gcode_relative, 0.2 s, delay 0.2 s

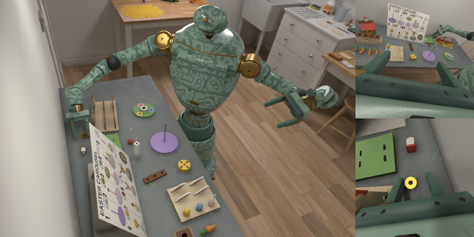R 610 -453 17, 50 47 -73, 69 -73 0, 52. L 433 389 368, 48 -79 -39, -84 -54 5, 110. Base. Camera 1319 253 1023, -71 -21 -68, -36 93 10

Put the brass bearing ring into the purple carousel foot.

T1 G91 G1 X0.3 Y-0.3 Z-0.1 A0.0 B0.0 C0.0 S19.0
